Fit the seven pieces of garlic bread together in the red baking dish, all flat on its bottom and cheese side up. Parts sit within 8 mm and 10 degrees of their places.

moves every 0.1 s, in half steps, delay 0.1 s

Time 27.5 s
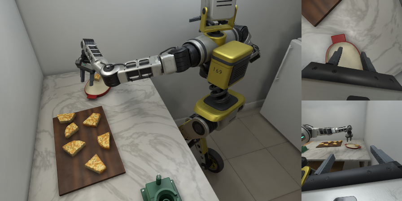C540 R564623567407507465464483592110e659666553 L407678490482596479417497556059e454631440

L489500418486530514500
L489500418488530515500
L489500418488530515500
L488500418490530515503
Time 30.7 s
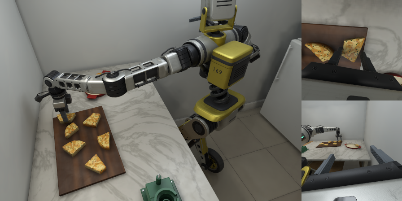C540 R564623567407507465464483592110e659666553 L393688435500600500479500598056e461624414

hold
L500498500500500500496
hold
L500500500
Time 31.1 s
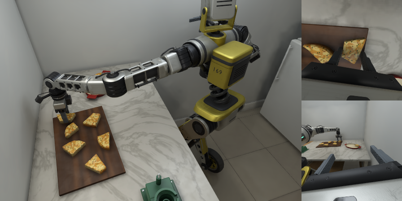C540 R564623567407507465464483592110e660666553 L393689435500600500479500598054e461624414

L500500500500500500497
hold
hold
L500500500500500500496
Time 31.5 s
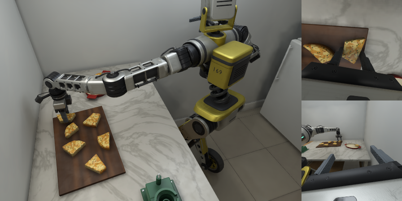C540 R564623567407507465464483592110e660666553 L393689435500600500479500598051e461624414

hold
hold
hold
L500486500
L502470504500498500500
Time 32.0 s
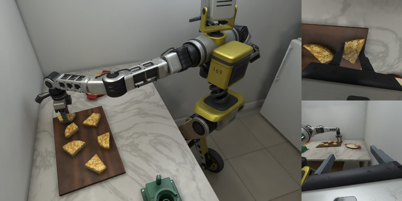C540 R564623567407507465464483592110e660666553 L393688435500600500479500598048e461624414

L505454525500488500500
L511452548498478500500
L514468570498470500500
L517490581500464500500
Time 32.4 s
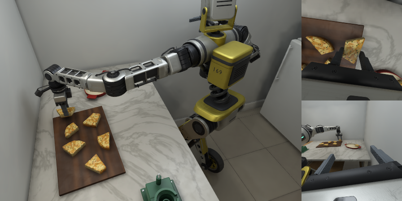C540 R564623567407507465464482592110e660666553 L394680440500600500471500596048e461623414

L518502585500460500500
L518504583500460500500
L518504585500462500500
L518504583500462500500
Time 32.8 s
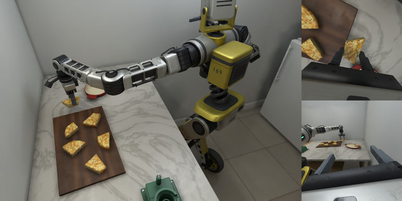C540 R564623567407507465464483592110e660666553 L397679458500600499446500584048e459625420

L518504583502462500500
L518504585502460500500
L518504585500460500500
L518504585500462500500
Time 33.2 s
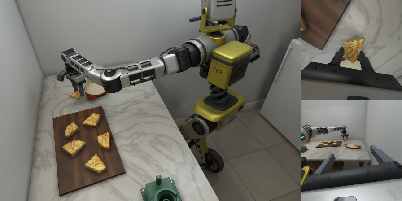C540 R564623567407507465464482592110e660666553 L401680475500600500424500565048e456629428

L516502582500462500500e489506555
L516502582500462500500
L518502583500462500500
L518504583500462500500
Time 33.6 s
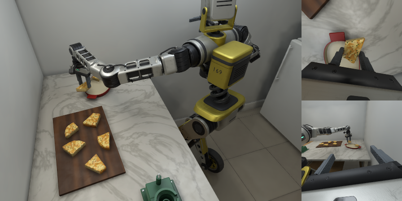C540 R564623567407507465464482592110e660666553 L405681493500600500409500542048e454631440

L517504579500462500500
L516502572500466500500
L512502554500474500500
L508502535502484500500
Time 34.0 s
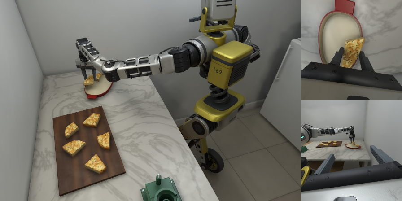C540 R564623567407507465464483592110e660666553 L409681510500600499401500516048e453632454

L502500516
hold
L500500502500500500500
hold
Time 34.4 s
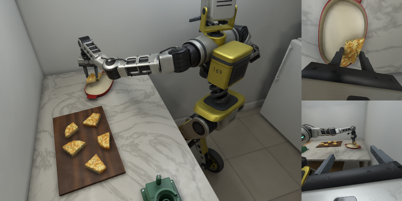C540 R564623567407507465464483592110e659666553 L410682515500600500400500508048e454632458

hold
hold
L500510500
L500520500
L500528500
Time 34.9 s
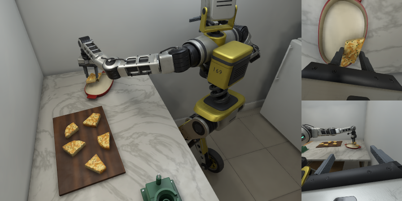C540 R564623567407507465464483592110e659666553 L410682515500600500400500508048e454633458

L500528500500500502500
L500526500
L500522498500500500503
L500514500
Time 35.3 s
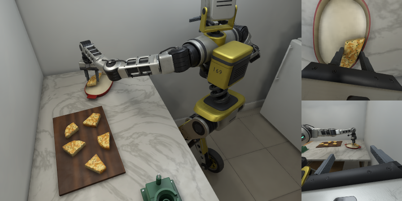C540 R564623567407507465464483592110e659666553 L410688515500600500400500508048e454635458

L500504500500500500503
L500500500
L500500498500500500506
hold
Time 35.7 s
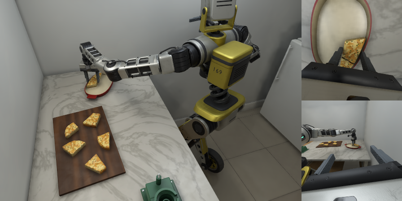C540 R564623567407507465464483592110e659666553 L410690515500600500400500508054e454636458

L500500500
hold
hold
L500486500
L500470498
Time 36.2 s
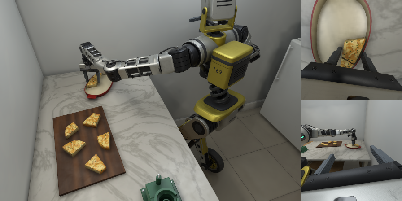C540 R564623567407507465464483592110e659666553 L410690515500600500400500508060e454636458

L502448482498502502500
L505438460494504503503
L506452428489506505500
L507478404485510506500
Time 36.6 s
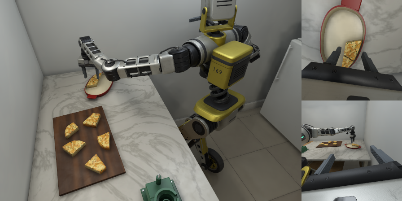C540 R564623567407507465464483592110e659666553 L410679509498600497401498510063e453632454

L509494392485512508500
L511498393485512510500
L511498393485510510500
L509498392483510508503
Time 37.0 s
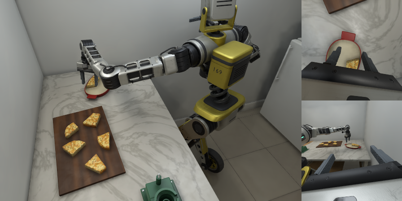C540 R564623567407507465464483592110e659666553 L412677487490599487402493519063e454629435

L509498390485510508500
L509498390485510510504
L511498393485510510500
L510498394487508511505
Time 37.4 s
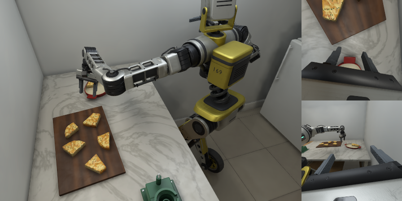C540 R564623567407507465464482592110e659666553 L414677463481595477405488527063e460624416

L509498392487508511500
L509498392486508513500
L510498394486510513500e557452440
L511498393486508513503
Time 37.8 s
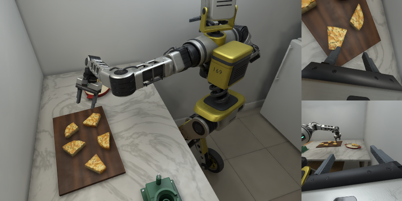C540 R564623567407507465464483592110e659666553 L416676440471591469408483535068e471613401

L509498392488508513500
L511498393488508513500
L510496394488508513500
L508496396488508513500
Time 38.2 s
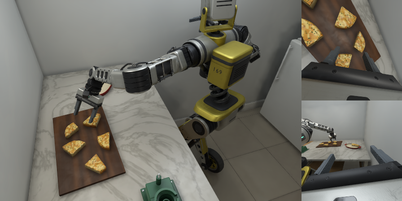C540 R564623567407507465464483592110e659666553 L419676418461584463412477542071e484603390

L508498400489506511500
L509498410491506511503e550478482
L508498434493504509500
L505500458495502505500
